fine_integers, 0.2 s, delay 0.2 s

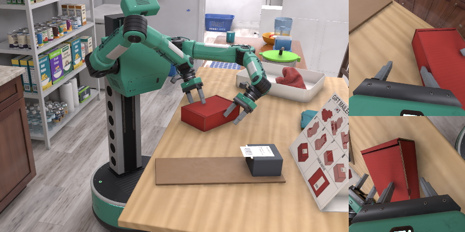R 471 85 67, 51 3 -86, -86 -7 -51, 72. L 675 112 56, -19 -68 -71, -96 26 0, 80. Base. Camera 1825 -1113 838, -72 56 -42, 61 79 1
47106,8524,6698,-19952,18373,-5124,7198,67532,11232,5644,14874,-19436,6126,7984,0,0,0

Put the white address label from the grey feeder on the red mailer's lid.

45524,5548,14394,-20194,18588,-4788,7154,68331,11527,7039,14872,-19434,6124,7991,-1,24,-2
